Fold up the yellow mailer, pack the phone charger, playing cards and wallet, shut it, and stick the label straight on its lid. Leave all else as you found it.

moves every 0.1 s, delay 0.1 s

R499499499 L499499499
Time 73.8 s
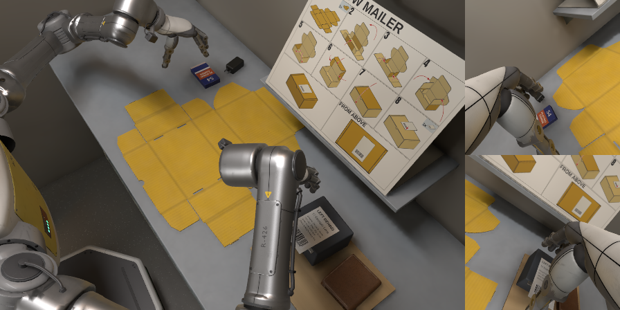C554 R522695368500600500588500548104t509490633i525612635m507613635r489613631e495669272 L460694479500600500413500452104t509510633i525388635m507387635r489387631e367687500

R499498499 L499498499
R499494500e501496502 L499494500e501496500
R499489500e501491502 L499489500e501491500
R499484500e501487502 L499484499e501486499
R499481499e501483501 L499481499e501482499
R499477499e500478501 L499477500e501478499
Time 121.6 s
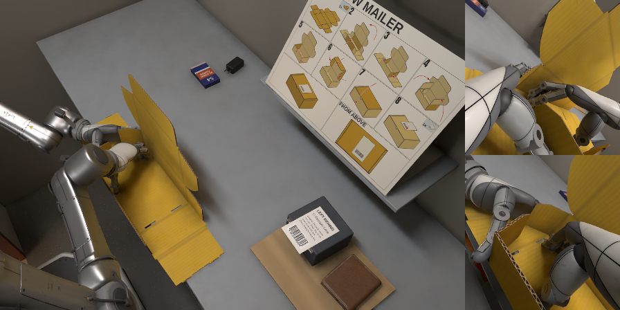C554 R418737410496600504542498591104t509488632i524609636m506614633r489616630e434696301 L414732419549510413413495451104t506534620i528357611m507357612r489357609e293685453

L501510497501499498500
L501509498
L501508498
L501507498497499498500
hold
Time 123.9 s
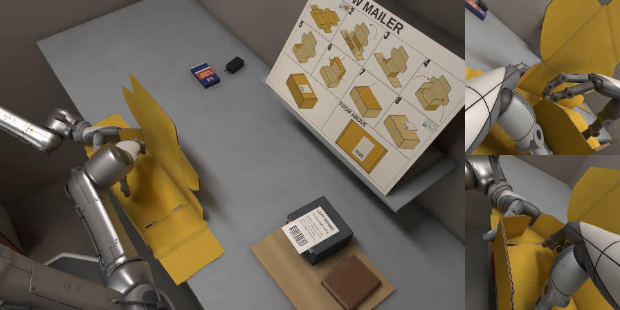C554 R422729405495600504506496600104t508486631i525612635m507617633r489617629e454682295 L414733419550514415414498449104t506534620i528356611m507358612r491358609e292686452

hold
hold
hold
R505497494501499500500t500503502i500497501m500496502r500496502
R509495487502498500500t501505502i500496500m500494502r500495502
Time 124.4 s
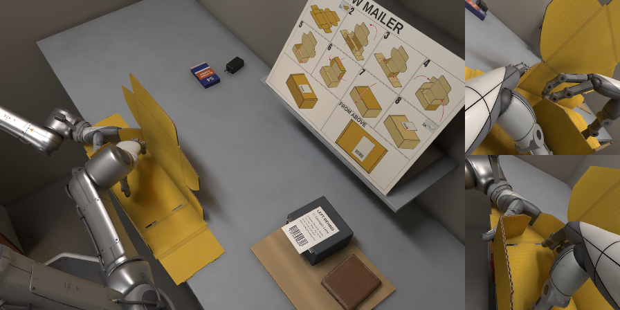C554 R423729405495600504505496600104t508486631i524611635m507616634r489617630e454682294 L414733419550514414414498449104t506534620i528356611m507358612r491358609e292686452

R513493481503497501500t501505502i500497500r500495502
R516493477504496501500t501505501i500500499m500495500r500495501
R519493474505495501500t500502501m500495500r500495500
R520494473505494501500i501504498m500494500r500495500
R519495474505495501500t500503501i501509498m500494501r500496500
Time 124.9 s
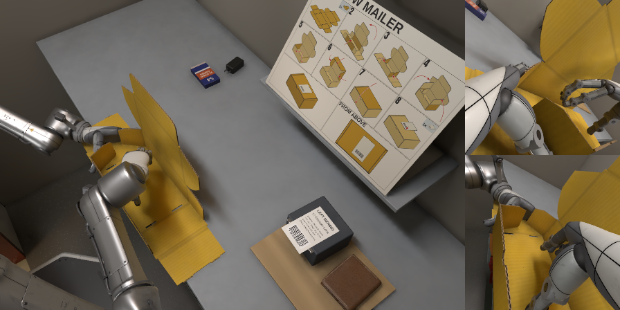C554 R432725393493599512497488599098t509491633i524603637m507607635r489608631e460673277 L414733419550514415414498449104t506534620i528356611m507358612r491358609e292686452

R518497475505495501500t501505500m500494500r500495500
R518498474505495501500m500495500r500495500
R520499473506495501500t501503500m500495500r500495500
R521499472506494501500t501504500m500495500r500495500
R520500472506494501500t501505500m500495500r500495500
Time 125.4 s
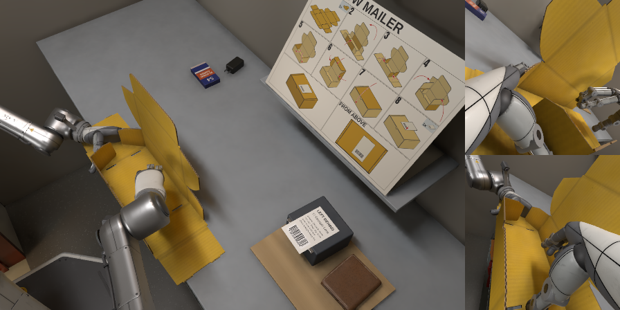C554 R442724379491597521487478597090t510498634i525610636m506599635r489600631e463658261 L414733419550514415414498449104t506534620i528356611m507358612r491358609e292686452

R520500474506495501500m500495500r500495500
R519500474506495501500t501504500m500495500r500495500
R518500476506495502500t501505500m500495500r500495500
R517501478506496502500t501505500m500495500r500495500
R517502480507497502500t501505500m500495500r500495500
